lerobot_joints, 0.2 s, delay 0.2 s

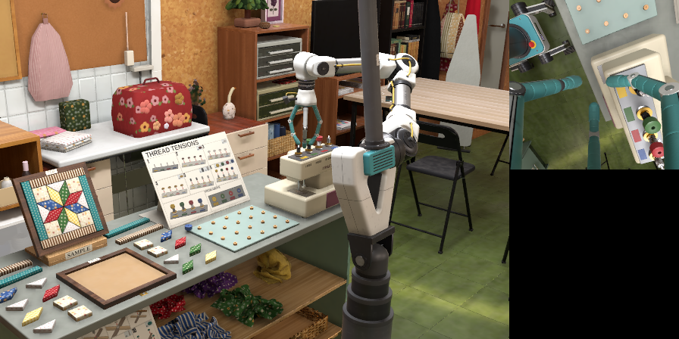R joints 150 51 -106 128 129 -93 123, 433 -182 1066, 0 -1 -100, 63 -78 1, 37, tips 0 -25 200, 21 13 199, -21 12 199. Torso joints 238. Base. Camera -963 1561 1717, 65 -69 -32, -72 -69 1
{"j1.pos": 149.9, "j2.pos": 51.4, "j3.pos": -106.0, "j4.pos": 127.7, "j5.pos": 129.4, "j6.pos": -92.6, "j7.pos": 123.5, "grip.pos": 21, "thumb_x.pos": 0.0, "thumb_y.pos": -25.0, "thumb_z.pos": 199.7, "index_x.pos": 21.2, "index_y.pos": 12.6, "index_z.pos": 199.0, "middle_x.pos": -21.4, "middle_y.pos": 12.4, "middle_z.pos": 199.3, "t1.pos": 237.9, "forward.pos": 0.0, "left.pos": 0.0, "turn_left.pos": 0.0}

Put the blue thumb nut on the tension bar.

{"j1.pos": 148.1, "j2.pos": 39.0, "j3.pos": -98.2, "j4.pos": 129.8, "j5.pos": 134.5, "j6.pos": -85.3, "j7.pos": 118.8, "grip.pos": 21, "thumb_x.pos": 0.0, "thumb_y.pos": -24.9, "thumb_z.pos": 199.7, "index_x.pos": 21.2, "index_y.pos": 12.7, "index_z.pos": 199.0, "middle_x.pos": -21.6, "middle_y.pos": 12.4, "middle_z.pos": 199.3, "t1.pos": 239.0, "forward.pos": -0.1, "left.pos": 0.0, "turn_left.pos": 0.0}
